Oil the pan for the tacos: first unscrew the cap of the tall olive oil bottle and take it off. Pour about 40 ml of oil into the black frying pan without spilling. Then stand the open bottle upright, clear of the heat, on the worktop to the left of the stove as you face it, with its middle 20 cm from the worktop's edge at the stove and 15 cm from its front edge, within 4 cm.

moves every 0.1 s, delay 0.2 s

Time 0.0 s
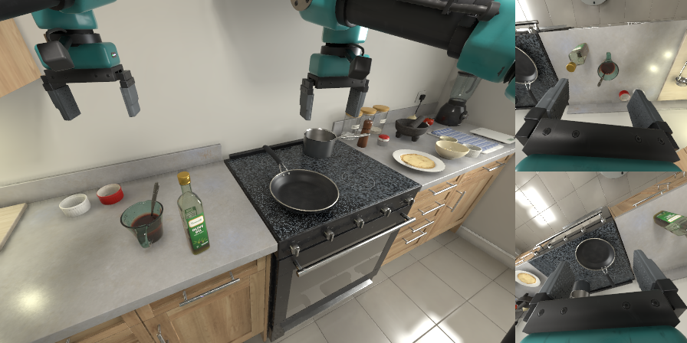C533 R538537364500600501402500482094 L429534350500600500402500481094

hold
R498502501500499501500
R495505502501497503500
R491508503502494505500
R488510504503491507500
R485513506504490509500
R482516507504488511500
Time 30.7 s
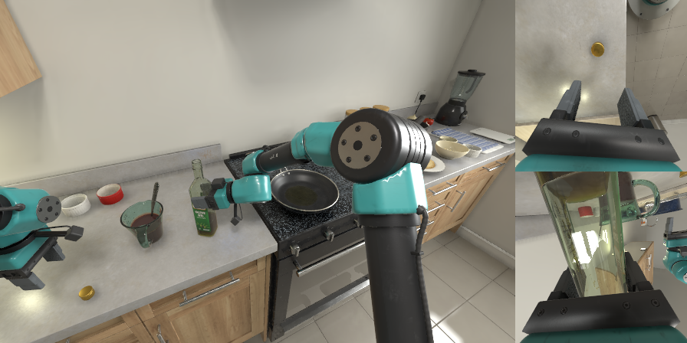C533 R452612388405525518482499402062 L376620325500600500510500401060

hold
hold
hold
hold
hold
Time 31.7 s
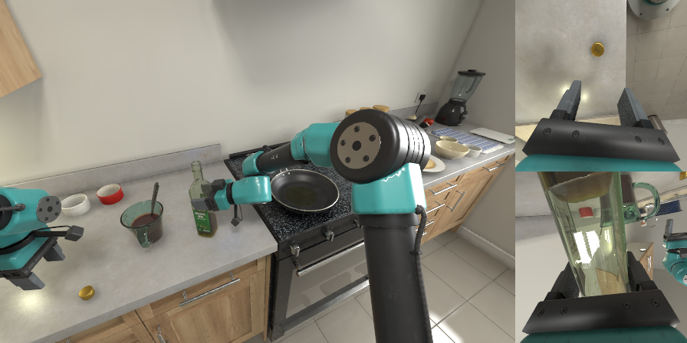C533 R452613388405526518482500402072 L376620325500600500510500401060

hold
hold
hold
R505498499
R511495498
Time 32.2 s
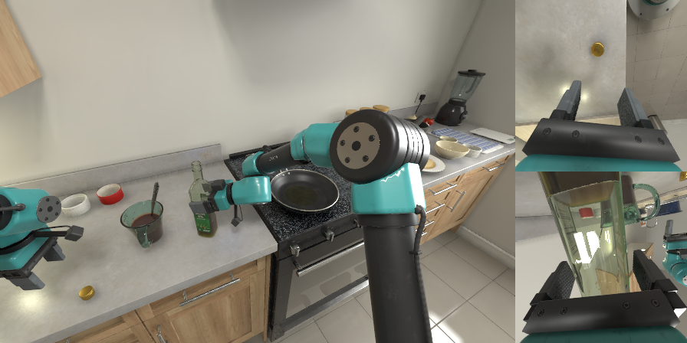C533 R452613388405526518482500402094 L376620325500600500510500401060

R518491497
R523488496
R530484495
R534480494
R532479494
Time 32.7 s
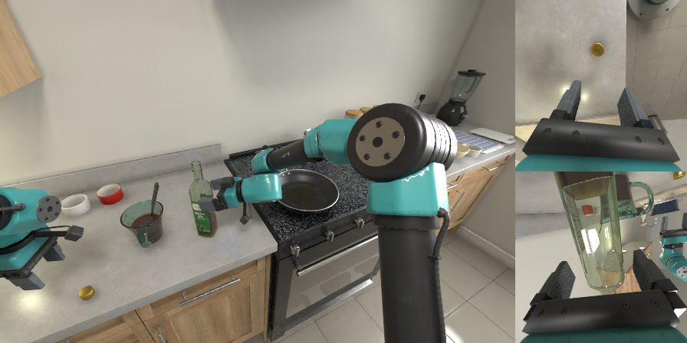C533 R463607386405526518481500402094 L376620325500600500510500401060

R528480495
R522483496
R516488497
R508494498
hold
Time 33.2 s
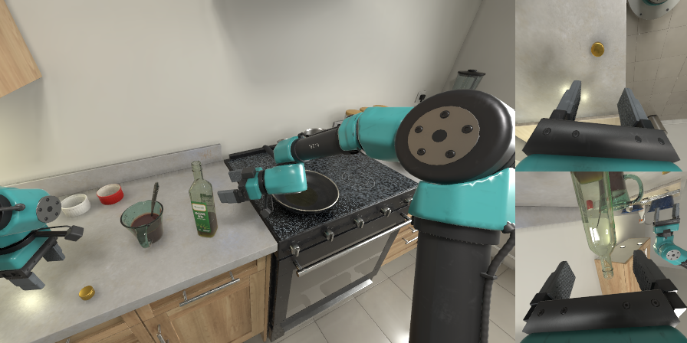C533 R477598384405526518481500402094 L376620325500600500510500401060

hold
hold
hold
hold
hold
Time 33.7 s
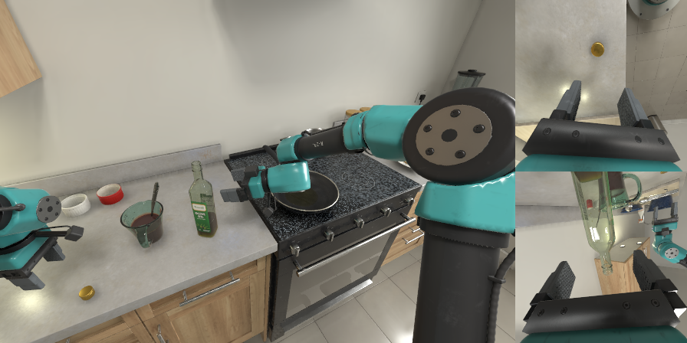C533 R478597383405526518481500402094 L376620325500600500510500401060

hold
hold
hold
hold
hold
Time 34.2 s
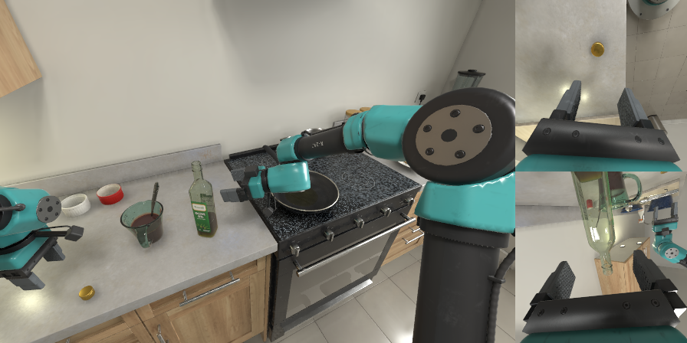C533 R478597384405526518481500402094 L376620325500600500510500401060

hold
hold
hold
hold
hold
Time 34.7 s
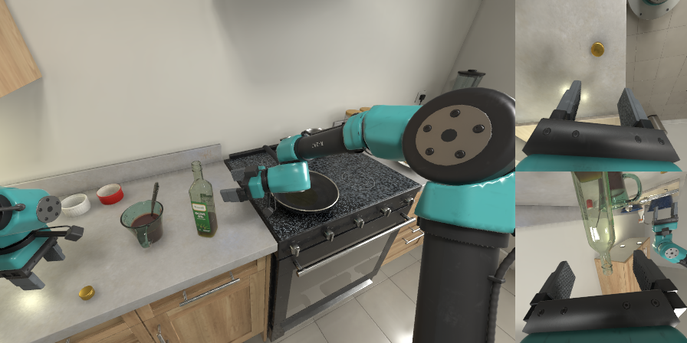C533 R478597384405526518481500402094 L376620325500600500510500401060

done
